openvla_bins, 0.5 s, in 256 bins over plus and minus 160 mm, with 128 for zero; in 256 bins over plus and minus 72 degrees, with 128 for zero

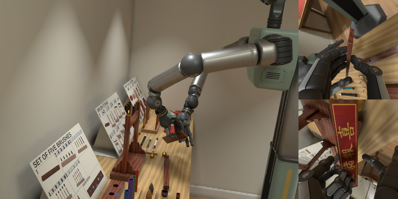R 136 200 1657, -46 78 -42, 80 57 18, 66, tips 0 -43 141, 23 103 129, 0 41 143, -23 103 129. L 147 179 1603, 53 72 45, -58 69 -43, 2, tips 0 12 144, 23 -8 146, 0 -8 146, -23 -8 146. Base. Camera 743, 9 -96 -25

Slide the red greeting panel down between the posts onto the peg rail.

135 85 124 124 148 125 156 128 123 131 128 128 128 128 134 131 128 128 128 101 97 99 132 139 159 0 128 128 128 128 128 128 128 128 128 128 128 128 128 128 128
